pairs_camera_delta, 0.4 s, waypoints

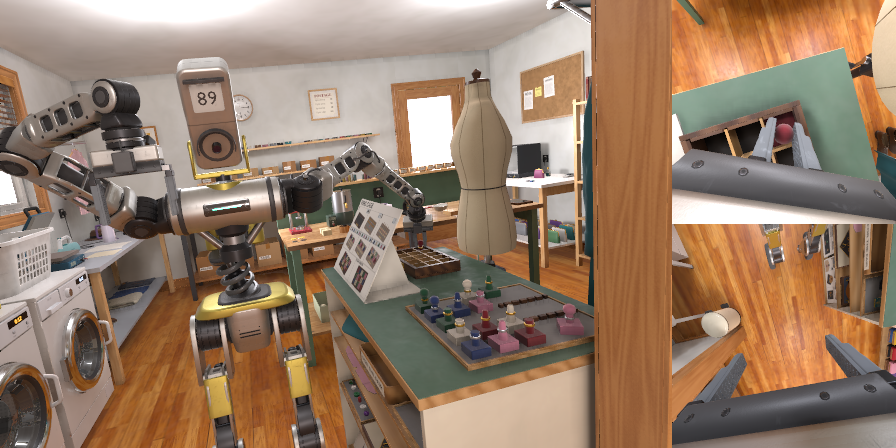R -366 -19 733, 12 98 17, 97 -16 21, 110. L 340 79 1572, 21 85 49, 95 -7 -29, 23. Base. Camera 447, -12 -98 -17

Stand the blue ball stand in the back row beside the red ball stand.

R: position x=+0 y=+0 z=+0 | L: position x=+0 y=+0 z=+0 rotation rx=-0.2 ry=+0.0 rz=+0.2 grip=+11 | base forward=+0 left=+0 turn_left=+0.0
